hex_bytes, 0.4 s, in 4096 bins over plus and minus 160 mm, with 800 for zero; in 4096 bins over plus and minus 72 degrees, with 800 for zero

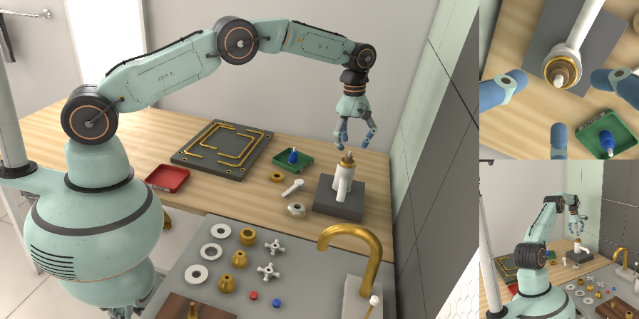R 355 487 881, 11 99 -12, -90 15 41, 64, tips 0 -40 146, 35 20 146, -35 20 146. Base. Camera 696, 2 54 84, 100 -4 0

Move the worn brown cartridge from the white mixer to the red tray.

7FD7FF8C1800800800A4980085C8007AA7CC8008527D7801800800800
